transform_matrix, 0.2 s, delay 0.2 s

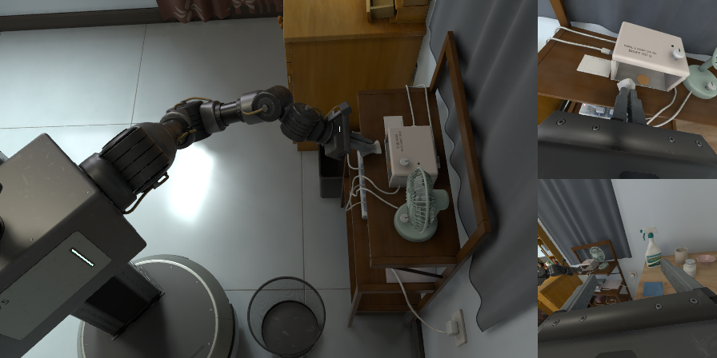R 471 -34 1091, 42 90 -9, 90 -42 -4, 110. L 255 746 845, 58 58 -58, 71 -71 0, 4. Camera 620 171 2006, -37 26 -89, 70 71 -8
right matrix: 0.078 0.904 0.420 0.471 0.062 -0.424 0.903 -0.034 0.995 -0.044 -0.089 1.091; gripper: 0.110
left matrix: 0.406 0.708 0.577 0.255 0.410 -0.706 0.578 0.746 0.817 0.002 -0.577 0.845; gripper: 0.004

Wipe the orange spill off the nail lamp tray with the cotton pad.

right matrix: 0.078 0.904 0.420 0.471 0.061 -0.425 0.903 -0.034 0.995 -0.045 -0.088 1.091
left matrix: 0.406 0.710 0.576 0.272 0.410 -0.705 0.579 0.763 0.817 0.001 -0.577 0.840; gripper: 0.000
